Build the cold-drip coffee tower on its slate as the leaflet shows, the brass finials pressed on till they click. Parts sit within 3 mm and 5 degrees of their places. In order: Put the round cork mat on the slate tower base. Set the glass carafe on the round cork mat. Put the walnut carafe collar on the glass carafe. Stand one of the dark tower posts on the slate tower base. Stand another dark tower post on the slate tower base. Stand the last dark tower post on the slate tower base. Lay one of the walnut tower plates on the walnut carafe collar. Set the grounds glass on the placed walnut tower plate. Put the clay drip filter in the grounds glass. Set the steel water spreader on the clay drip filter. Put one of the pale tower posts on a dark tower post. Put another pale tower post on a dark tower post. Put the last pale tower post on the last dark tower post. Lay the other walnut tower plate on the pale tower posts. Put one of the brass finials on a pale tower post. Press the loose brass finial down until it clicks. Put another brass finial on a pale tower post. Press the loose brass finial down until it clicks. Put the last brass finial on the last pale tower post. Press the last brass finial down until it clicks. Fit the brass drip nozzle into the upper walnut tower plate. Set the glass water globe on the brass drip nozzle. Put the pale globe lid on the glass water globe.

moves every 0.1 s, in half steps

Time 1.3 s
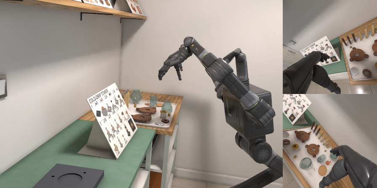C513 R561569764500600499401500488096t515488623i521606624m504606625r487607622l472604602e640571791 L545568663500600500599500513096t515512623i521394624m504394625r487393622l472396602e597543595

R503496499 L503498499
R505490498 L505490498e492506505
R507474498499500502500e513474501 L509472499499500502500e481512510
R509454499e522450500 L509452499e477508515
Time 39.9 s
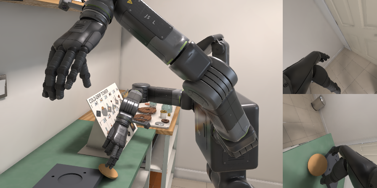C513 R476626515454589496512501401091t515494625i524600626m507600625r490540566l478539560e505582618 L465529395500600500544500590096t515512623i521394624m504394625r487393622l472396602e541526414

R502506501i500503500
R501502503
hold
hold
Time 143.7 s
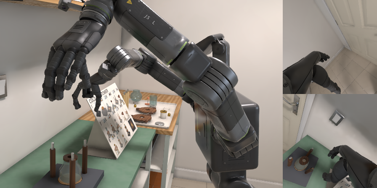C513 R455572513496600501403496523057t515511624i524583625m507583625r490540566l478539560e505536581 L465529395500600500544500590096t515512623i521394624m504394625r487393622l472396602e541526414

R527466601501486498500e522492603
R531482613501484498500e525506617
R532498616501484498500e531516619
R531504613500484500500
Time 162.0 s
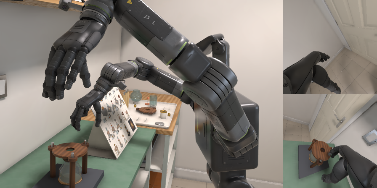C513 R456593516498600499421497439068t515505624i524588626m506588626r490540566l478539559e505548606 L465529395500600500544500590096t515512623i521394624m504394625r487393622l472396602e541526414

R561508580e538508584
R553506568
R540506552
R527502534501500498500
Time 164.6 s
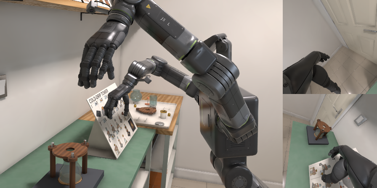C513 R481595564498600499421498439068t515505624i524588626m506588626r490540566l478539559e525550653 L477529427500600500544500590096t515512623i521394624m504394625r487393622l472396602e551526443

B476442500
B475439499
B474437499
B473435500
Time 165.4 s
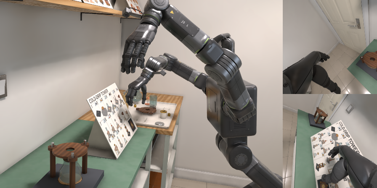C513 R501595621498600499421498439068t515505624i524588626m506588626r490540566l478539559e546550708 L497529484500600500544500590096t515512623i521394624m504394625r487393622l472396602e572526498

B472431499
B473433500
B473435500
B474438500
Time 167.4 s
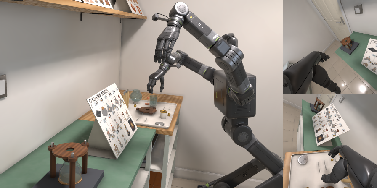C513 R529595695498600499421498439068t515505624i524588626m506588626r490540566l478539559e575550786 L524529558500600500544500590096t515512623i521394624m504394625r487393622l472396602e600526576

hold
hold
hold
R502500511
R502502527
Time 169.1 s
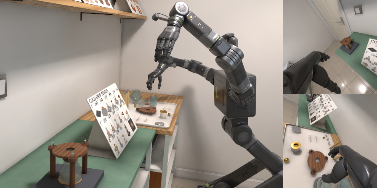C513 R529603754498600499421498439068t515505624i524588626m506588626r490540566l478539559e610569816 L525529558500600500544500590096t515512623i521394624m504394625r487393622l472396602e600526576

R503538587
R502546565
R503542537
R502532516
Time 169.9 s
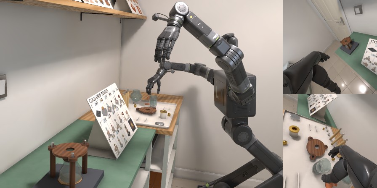C513 R529615769498600499421498439068t515505624i524588626m506588626r490540566l478539559e618574818 L525529558500600500544500590096t515512623i521394624m504394625r487393622l472396602e600526576

hold
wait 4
R501496496
hold
hold
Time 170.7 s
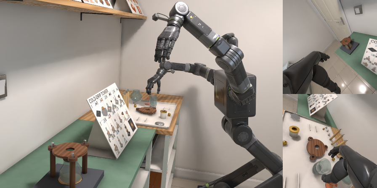C513 R529615769498600499421498439068t515505624i524588626m506588626r490540566l478539559e618574818 L525529558500600500544500590096t515512623i521394624m504394625r487393622l472396602e600526576

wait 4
R503508499
R503520499
R502530501
R502528501t500502500i500498500m500497500
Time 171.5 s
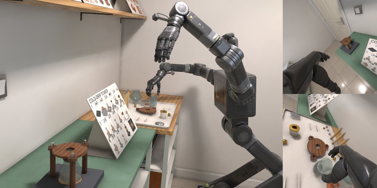C513 R529619769499600499421498439068t515505624i524588626m506588626r490540566l478539559e618575818 L525529558500600500544500590096t515512623i521394624m504394625r487393622l472396602e600526576

R502520501500502500500t500505500i500496500m500495500
R503510499i500496500m500495500
R503504499t500504500i500496500m500495500
Rt500504500i500496500m500495500
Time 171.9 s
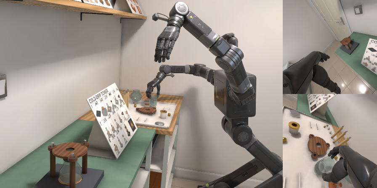C513 R529622769499600499420498440058t515510624i524583626m506582626r490540566l478539559e618575818 L525529558500600500544500590096t515512623i521394624m504394625r487393622l472396602e600526576

Rt500504500i500495500m500494500
Rt500504500i500495500m500494500
Rt500499500i500495500m500499500
Ri500498500
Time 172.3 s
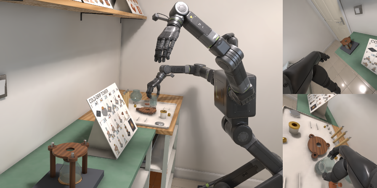C513 R529622769499600499420498440053t515510625i524578626m506578626r490540566l478539559e618575818 L525529558500600500544500590096t515512623i521394624m504394625r487393622l472396602e600526576

Rt500507500i500498500m500496499
Rt501515499i499496499m500493498r500500497l501501498
Rt501520498i499493499m500491498l501501497
R503492499i499492499r500500497
R503480499t501519497i499491499m500490497r500500497l501501498
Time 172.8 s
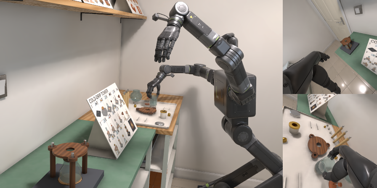C513 R529621769499600499420499440049t515513625i524578625m506577626r490540563l479540557e618575818 L525529558500600500544500590096t515512623i521394624m504394625r487393622l472396602e600526576

R501464498t501518497l501501498
R501448498r500500497l500500498
R499434487l500500498e486482497
R498422467r500501497l500500498e477474493 Le500498500
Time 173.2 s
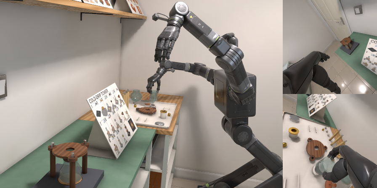C513 R529611767499600499420498440049t515513624i524577625m506577625r490540560l479540554e618573818 L525529559500600500544500590096t515512623i521394624m504394625r487393622l472396602e600526576

R495418442
R494426422r500501498l500501498
R489434408
R489444401m500490498r500501498
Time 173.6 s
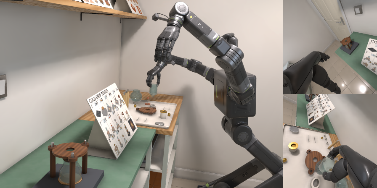C513 R527597751499600499420498440049t515513624i524577625m506577625r490541557l478541552e608567815 L525529558500600500544500590096t515512623i521394624m504394625r487393622l472396602e600526576

R489452397e437458465
R490458393e433454457
R488462392e432454450
R488464392e432458443
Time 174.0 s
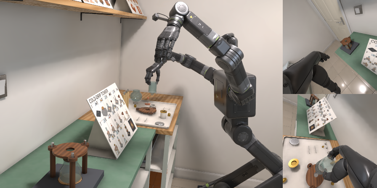C513 R524589729499600499420499440049t515513624i524577625m506577625r490542556l478541551e594558806 L525529558500600500544500590096t515512623i521394624m504394625r487393622l472396602e600526576

R488466392e436456439
R489468395e440458434
R488464392e441458425
R488466392e446462423
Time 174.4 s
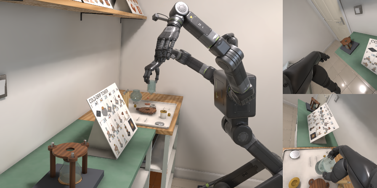C513 R521582707499600499420499440049t515513624i524577625m506577625r490542556l478541551e581549792 L525529558500600500544500590096t515512623i521394624m504394625r487393622l472396602e600526576

R488464394e452462419
R489464395e457462412
R489468401e462470415
R491470408e468476417
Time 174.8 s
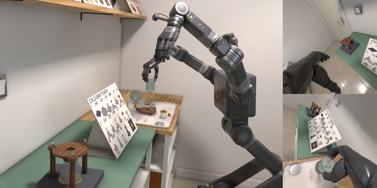C513 R518576686499600499420499440049t515513624i524577625m506577625r490542556l478541551e572542774 L525529558500600500544500590096t515512623i521394624m504394625r487393622l472396602e600526576

R493476429e479482434
R497482454e487490456
R498486473e494492472
R500492489
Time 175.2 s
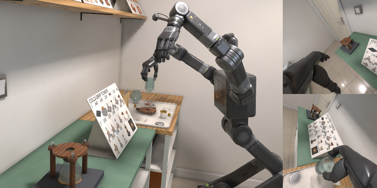C513 R517573676499600499420499440049t515513624i524577625m506577625r490542556l478541551e568539764 L525529558500600500544500590096t515512623i521394624m504394625r487393622l472396602e600526576

R502496494
hold
hold
R501496503
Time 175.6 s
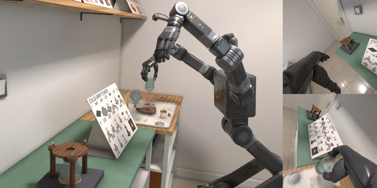C513 R517573675499600499420498440049t515513624i524577625m506577625r490542556l478541551e568538763 L525529558500600500544500590096t515512623i521394624m504394625r487393622l472396602e600526576

hold
hold
B501503500
B503508500
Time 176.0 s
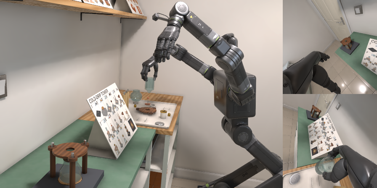C513 R517573675499600499420498440049t515513624i524577625m506577625r490542556l478541551e568539762 L525529558500600500544501590096t515512623i521394624m504394625r487393622l472396602e600526576

B506515500
B509521500
B511527500
B513531500
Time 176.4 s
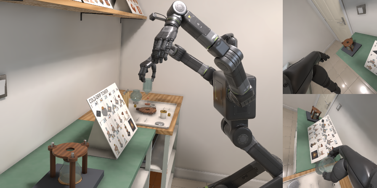C513 R513573665499600499420498440049t515513624i524577625m506577625r490542556l478541551e565539754 L521529548500600500544500590096t515512623i521394624m504394625r487393622l472396602e597526568

B515537500
R504496501 B517542500
B519547500
B521552500
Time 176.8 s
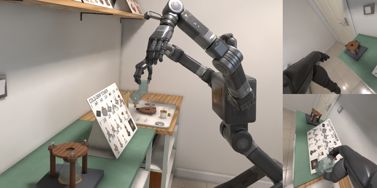C513 R506573647499600499420498440049t515513624i524577625m506577625r490542556l478541551e558539736 L514529529500600500544501590096t515512623i521394624m504394625r487393622l472396602e590526550

B522554500
B523559500
B524561500
B526564500
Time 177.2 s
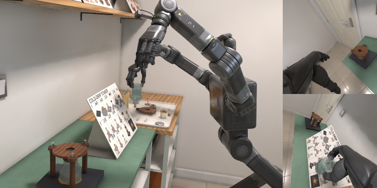C513 R497573621499600499420498440049t515513624i524577625m506577625r490542556l478541551e549539712 L505529504500600500544500590096t515512623i521394624m504394625r487393622l472396602e582526525

B527566500
B528568500
B528568500
B528568501
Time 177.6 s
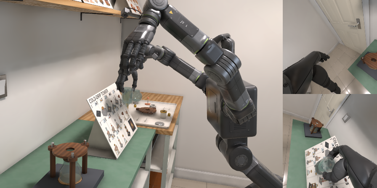C513 R486573592499600499420499440049t515513624i524577625m506577625r490542556l478541551e539539683 L494529474500600500544500590096t515512623i521394624m504394625r487393622l472396602e571526497

B527568501
B527567500
B526565500
B526564500
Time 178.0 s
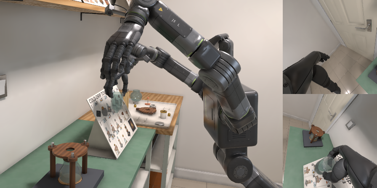C513 R476573563499600499420498440049t515513624i524577625m506577625r490542556l478541551e528539654 L484529446500600500544500590096t515512623i521394624m504394625r487393622l472396602e561526468

B525561500
B524558500
B522554500
B521552500
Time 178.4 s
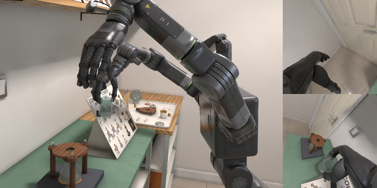C513 R467573538499600499420498440049t515513624i524577625m506577625r490542556l478541551e519539629 L474529421500600500544500590096t515512623i521394624m504394625r487393622l472396602e551526442

B518546500
B516541500
B515537500
B513532500
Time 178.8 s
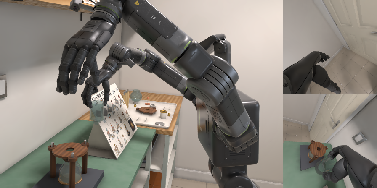C513 R461573521499600499420498440049t515513624i524577625m506577625r490542556l478541551e512539611 L468529404500600500544500590096t515512623i521394624m504394625r487393622l472396602e545526424

B511526500
B508520500
B506514500
B503508500
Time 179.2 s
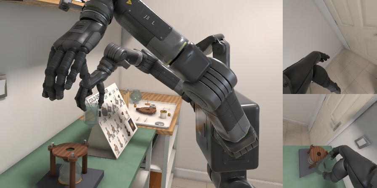C513 R458573513499600499420499440049t515513624i524577625m506577625r490542556l478541551e509539602 L465529396500600500544500590096t515512623i521394624m504394625r487393622l472396602e541526415

hold
hold
hold
hold
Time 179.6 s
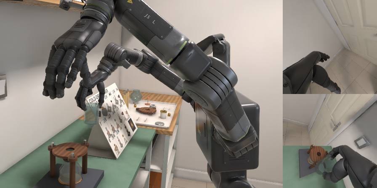C513 R458573513499600499420498440049t515513624i524577625m506577625r490542556l478541551e509539601 L465529396500600500544500590096t515512623i521394624m504394625r487393622l472396602e541526414

hold
R496498494 L502498501
R488498487
R477500470
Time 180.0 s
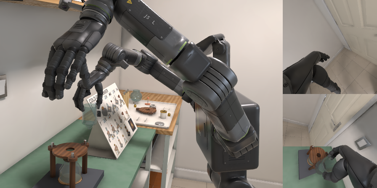C513 R456573511499600499420499440049t515513624i524577625m506577625r490542556l478541551e508539599 L465529396500600500544500590096t515512623i521394624m504394625r487393622l472396602e541526414

R466504455
R453512439
R448522435
R455534444
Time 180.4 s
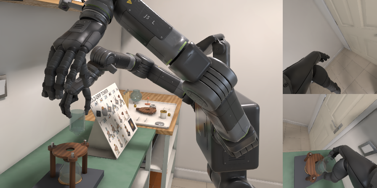C513 R446577498500600499420499440049t515513624i524577625m506577625r490542556l478541551e503542585 L465529395500600500544500590096t515512623i521394624m504394625r487393622l472396602e541526414

R468540462e487520450
R484536481
R496526494
R502514501
